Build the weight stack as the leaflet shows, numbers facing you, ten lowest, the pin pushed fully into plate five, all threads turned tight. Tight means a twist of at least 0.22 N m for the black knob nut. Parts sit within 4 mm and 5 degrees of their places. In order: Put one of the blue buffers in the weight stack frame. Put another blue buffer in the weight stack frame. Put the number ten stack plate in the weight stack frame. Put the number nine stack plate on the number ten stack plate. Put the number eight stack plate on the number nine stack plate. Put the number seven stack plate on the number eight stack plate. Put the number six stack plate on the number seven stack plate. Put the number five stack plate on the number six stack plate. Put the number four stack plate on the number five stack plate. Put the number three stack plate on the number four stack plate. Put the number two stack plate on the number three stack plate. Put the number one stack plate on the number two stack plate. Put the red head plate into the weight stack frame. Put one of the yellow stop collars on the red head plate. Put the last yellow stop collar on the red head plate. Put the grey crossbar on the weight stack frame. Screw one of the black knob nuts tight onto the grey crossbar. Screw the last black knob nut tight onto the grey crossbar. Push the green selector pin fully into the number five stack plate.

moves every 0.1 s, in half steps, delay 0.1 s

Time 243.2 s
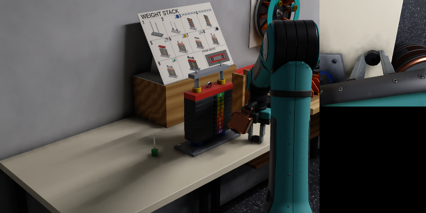C520 R584677628500600500584500445032

R496450498
R492418498500498500500
R488396499500494500500
R484376501500492500500
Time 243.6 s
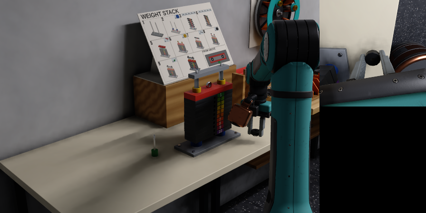C520 R583668628500600500584500446032

R480362503500490500500
R476354501498490500500
R474352500498488500500
R474350502498488502500
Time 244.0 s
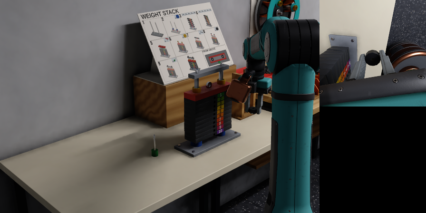C520 R580645629500600499587500451032

R476350503500488502500
R476350503498490502500
R474352502498488500500
R466356506500486500500
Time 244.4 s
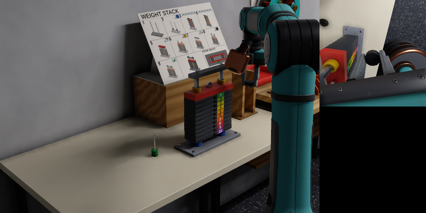C520 R576620629499600498590500457032

R453364511500480500500
R432386524502472500500
R412416537502464498500
R405462547504462498500
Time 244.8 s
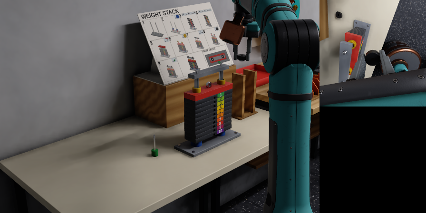C520 R567598632499600498595500469032

R413502547504466500500
R438534534502476500500
R463546520502486500500
R484534507
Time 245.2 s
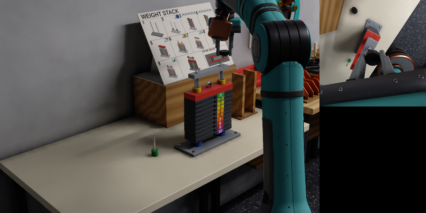C520 R553598640500600500599500487032

hold
hold
hold
R498500498
R498502498
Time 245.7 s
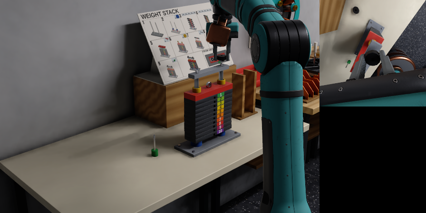C520 R552602641500600500599500488032

R498508498500498500500
R500510496
R500512496
R500510496
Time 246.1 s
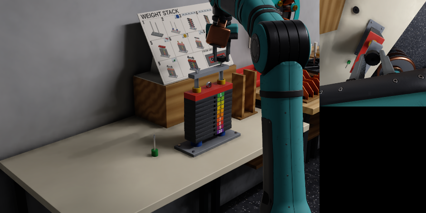C520 R552603641500600500599500489032

R500510498
R500508498
hold
R500498498
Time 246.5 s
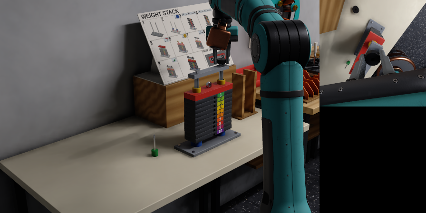C520 R552605640500600500599500489032

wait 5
R500498498500546500500
R500498498500594500500
R500498498500628500500
R500498498500638500500
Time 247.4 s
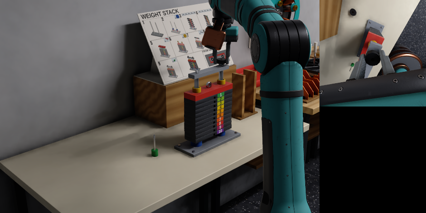C520 R552605640500600500595500468032

R500496498500640500500
R500496498500640500500
R500496498500640500500
R500496498500640500500
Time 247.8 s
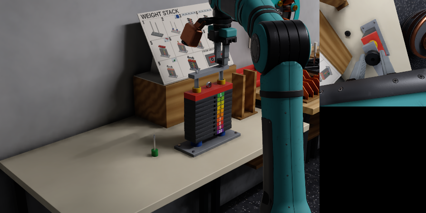C520 R552605640500600500540500408032

R500496498500640500500
R500496498500638500500
R500496498500638500500
R500496498500640500500
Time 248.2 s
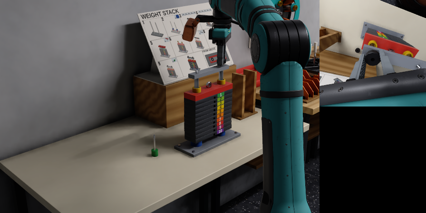C520 R552605640500600500459500409032

R500496498500640500500
R500496498500640500500
R500496498500640500500
R500496498500640498500
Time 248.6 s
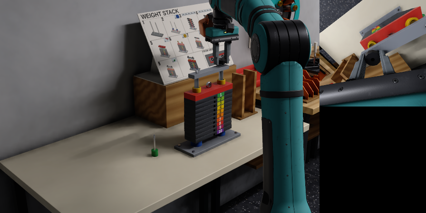C520 R552605640500600500405500468032

R500496498500640498500
R500496498500638498500
R500496498500638498500
R500496498500640498500
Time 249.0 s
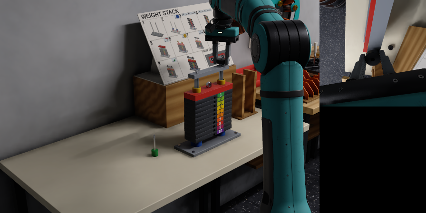C520 R552605640500600500413500549032

R500496498500640500500
R500496498500640500500
R500496498500640500500
R500496498500640500500
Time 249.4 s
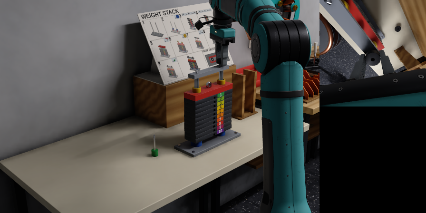C520 R552605640500600500478500597032

R500496498500640500500
R500496498498638500500
R500496498500638500500
R500496498500632500500
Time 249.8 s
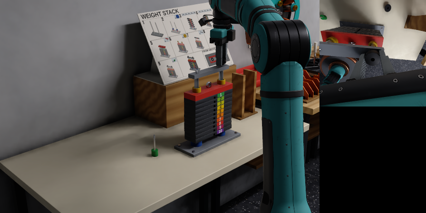C520 R552605640500600500557500582032

R500494498500594500500
hold
hold
hold
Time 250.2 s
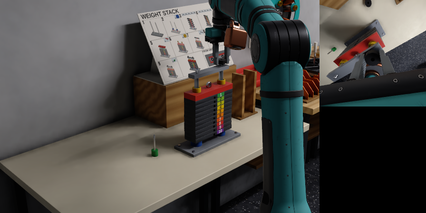C520 R552605640500600500594500535032

hold
R500496498
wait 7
R500496498500492500510
R500496498500454500500
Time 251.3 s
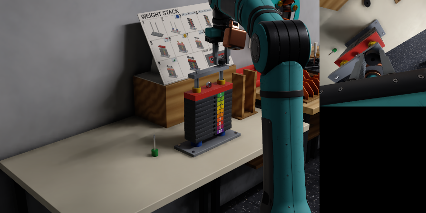C520 R552605640501600500594500534034

R500496498500410500500
R500496496500376500500
R498496496500364500500
R498496496500362500500
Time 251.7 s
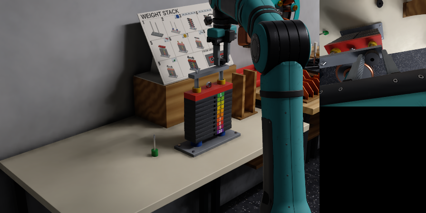C520 R552605641500600500565500576042

R498496498500362500500
R500496498500362500500
R500496498500360500500
R500498496500360500500
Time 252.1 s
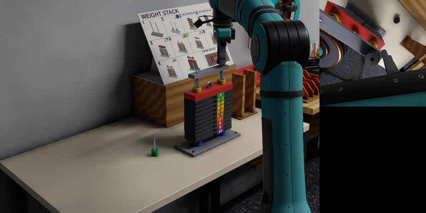C520 R552605641500600499487501599042

R500498496502360500500
R500498496502362500500
R500496496502362500500
R500496498500362500500
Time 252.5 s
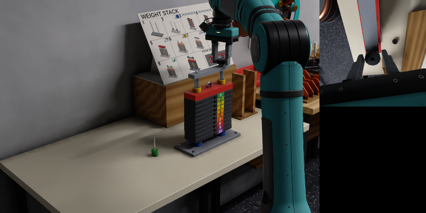C520 R552605641500600500418500557042

R500496498500360500500
R500496498500360502500
R500496496500360502500
R500498496500362502500
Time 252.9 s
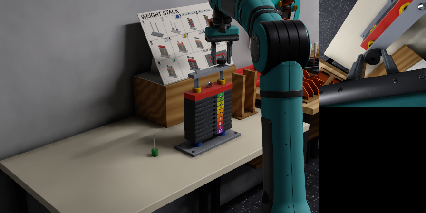C520 R552605641500600500403500477042

R498498498500362500500
R498498498500362500500
R500496498500362500500
R500496496500362500500
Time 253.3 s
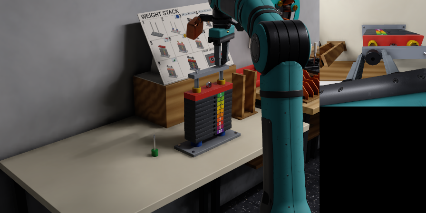C520 R552605641500600500451500413042

R500496496500360502500
R500498496500360500500
R500498498500360500500
R500498498500362500500
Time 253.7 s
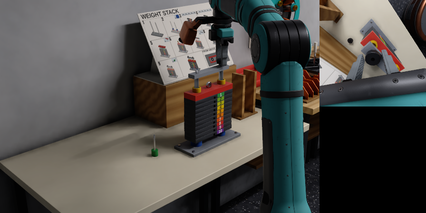C520 R552605641500600500532500405042

R498496498498362500500
R500496498498362500500
R500496498500376500460
R500498496500454500460
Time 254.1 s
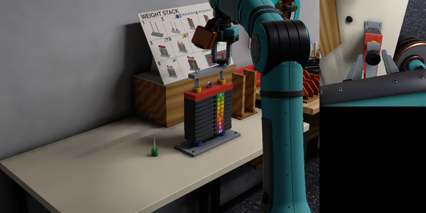C520 R552605641500600500591500459042

R500498496500542500462
R500498496500608500500
R500498496500634500500
R498498496500640500500
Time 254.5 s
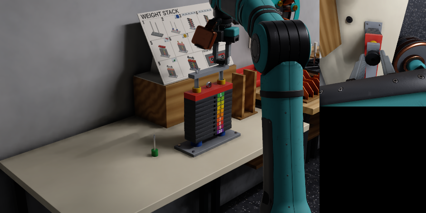C520 R552605641500600500581500441033

R498498496500640500500
R498498498500640500500
R498498498500640500500
R498496498500640500500
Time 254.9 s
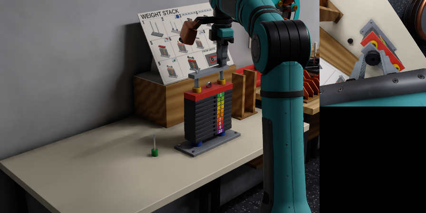C520 R552605640500600500510500401033

R498496498500638500500
R498496498500638500500
R498496500500638500500
R498496500500640500500
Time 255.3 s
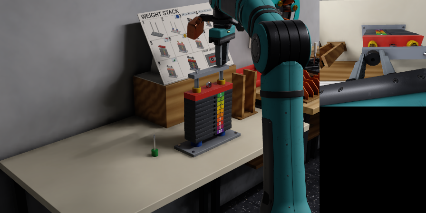C520 R552605640500600500433500425033

R498496500500640500500
R498496500502640500500
R500496500502638500500
R500496500502638500500
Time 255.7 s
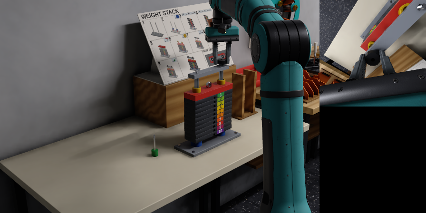C520 R552605640500600499400500499033

R500496500502638500500
R500496500502640498500
R500496500500640498500
R502496500500640498500
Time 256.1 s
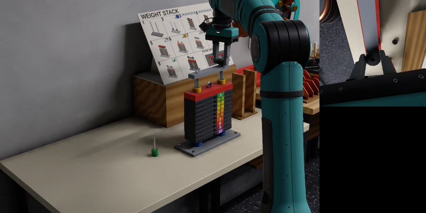C520 R552605640500600500432500573033

R502496500500640498500
R502496500500638498500
R502496498500638498500
R502496498500638498500
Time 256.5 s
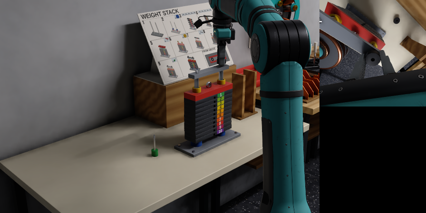C520 R552605640500600500509500600033

R502496498500640500500
R502496498500640500500
R502496496500632500500
R502496496498592500500
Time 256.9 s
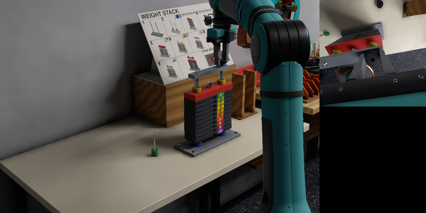C520 R552605641500600500580500561033

R502496496498548500500
hold
hold
R500496496500500500500
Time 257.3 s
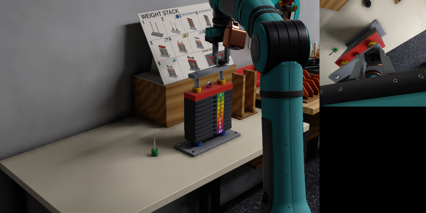C520 R552605641500600500594500534033

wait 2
R500496496500454500510
R500496496500406500500
R502496496500370500500
R500496498500362500500
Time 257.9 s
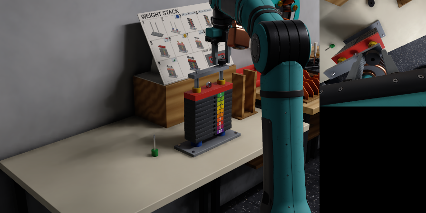C520 R552605641500600500585500553043

R500496498500362498500
R498496498500362498500
R500496496502360500500
R500498496502360500500
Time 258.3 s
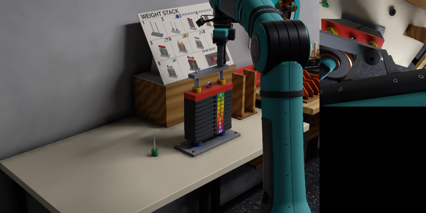C520 R552605641500600500519500598043

R500498496502360500500
R498496498500362500500
R498496498500362500500
R500496498500362500500
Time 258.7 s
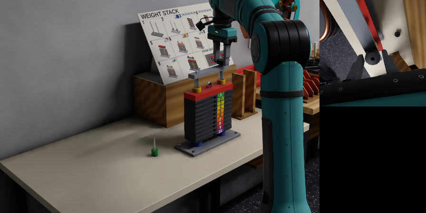C520 R552605641500600500439500580043

R500498496502360500500
R500498496502360500500
R500498496500360500500
R500496498500362500500
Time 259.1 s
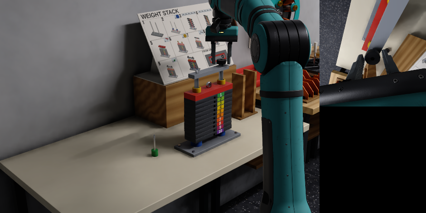C520 R552605641500600500400500509043

R500496498500362502500
R500496498500362502500
R500496496500360502500
R500498496500360500500
